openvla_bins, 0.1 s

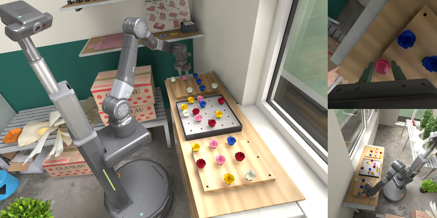R 152 -238 1379, 20 71 68, 78 30 -54, 46. Base. Camera 751, -12 -78 -62

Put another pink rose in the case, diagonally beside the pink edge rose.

128 129 129 128 128 128 99 128 128 128
